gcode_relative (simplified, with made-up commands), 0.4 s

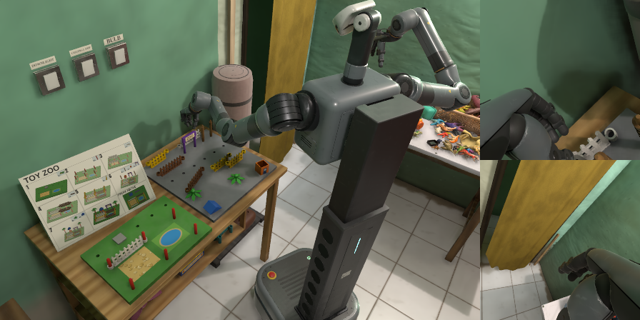R 360 -452 485, 0 -1 -100, 92 -39 0, 96, tips 17 -13 122, 29 106 123, 6 107 125, -18 107 121. L 744 286 113, 0 1 -100, -96 -27 0, 19, tips 16 -29 124, 25 -64 125, 6 -64 125, -13 -40 67. Base. Camera -659 781 1107, 67 -38 -64, -47 -88 3

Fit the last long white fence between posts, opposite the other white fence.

T2 G91 G1 X1.0 Y-0.6 Z-14.8 A0.0 B0.0 C0.0 S18.6
